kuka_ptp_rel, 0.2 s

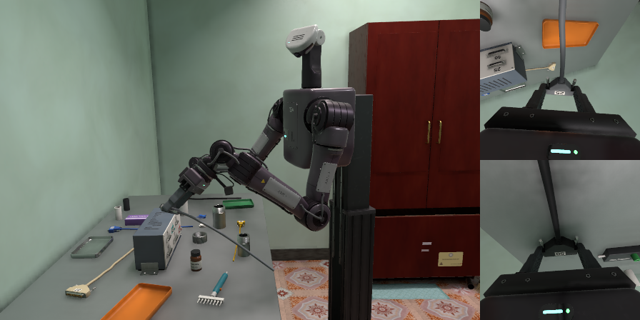R joints 29 19 55 55 -20 -64 -28, 544 -635 18, 49 -9 -87, 19 98 0, 68. L joints 9 -1 12 122 -34 -83 -4, 567 258 252, 73 5 -68, 29 89 37, 54. Torso joints 775. Base. Camera 546 1243 566, -17 -97 -19, -98 18 -3

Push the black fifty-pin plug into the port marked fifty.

R: PTP_REL {A1 0.05, A2 0.09, A3 -0.04, A4 -0.21, A5 0.04, A6 0.04, A7 -0.01}
R: GRIP(27.9)
L: GRIP(43.8)
